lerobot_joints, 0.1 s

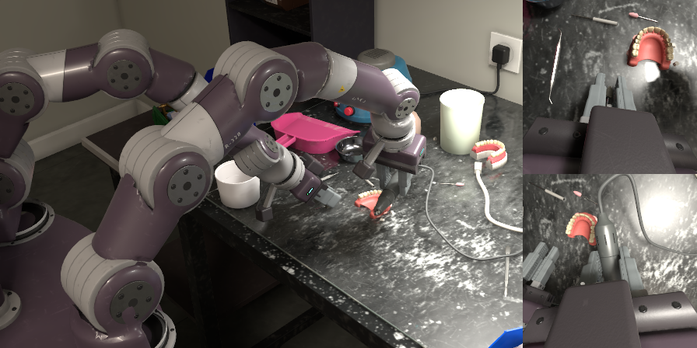R joints 2 40 12 69 17 45 -33, 618 -164 100, 26 20 -94, 36 -93 -10, 26. L joints -29 26 48 69 -103 18 114, 582 -29 25, 69 -5 -73, -18 -98 -11, 15. Torso joints 590. Camera -198 -897 835, 49 68 -54, 77 -63 -9
{"right_j1.pos": 2.3, "right_j2.pos": 39.9, "right_j3.pos": 12.5, "right_j4.pos": 69.1, "right_j5.pos": 17.4, "right_j6.pos": 44.8, "right_j7.pos": -33.3, "right_grip.pos": 28, "left_j1.pos": -29.4, "left_j2.pos": 26.1, "left_j3.pos": 48.4, "left_j4.pos": 69.0, "left_j5.pos": -103.3, "left_j6.pos": 17.9, "left_j7.pos": 114.3, "left_grip.pos": 16, "t1.pos": 590.3}

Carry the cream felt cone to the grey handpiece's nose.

{"right_j1.pos": 2.3, "right_j2.pos": 39.9, "right_j3.pos": 12.4, "right_j4.pos": 69.0, "right_j5.pos": 17.5, "right_j6.pos": 44.9, "right_j7.pos": -33.4, "right_grip.pos": 0, "left_j1.pos": -32.2, "left_j2.pos": 34.9, "left_j3.pos": 30.0, "left_j4.pos": 77.8, "left_j5.pos": -84.1, "left_j6.pos": 25.7, "left_j7.pos": 94.9, "left_grip.pos": 16, "t1.pos": 590.4}
